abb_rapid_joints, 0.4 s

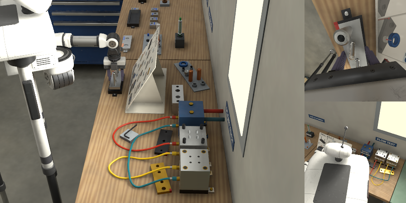R joints -103 87 93 123 94 89 -89, 544 270 44, 0 0 -100, 93 -36 1, 56. Torso joints 663. Base. Camera 157 -1522 1230, 25 77 -59, 95 -32 -1
MoveAbsJ [-103.3,87.2,92.6,122.8,93.6,89.0,-88.7], vmax, fine, tool0;
g_MoveTo 55.8;
Set_torso [662.8];
Set_base [0.0,0.0,0.0];

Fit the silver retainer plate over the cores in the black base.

MoveAbsJ [-103.2,86.9,93.5,122.6,94.4,88.5,-88.7], vmax, fine, tool0;
g_MoveTo 67.8;
Set_base [-0.1,0.0,0.0];
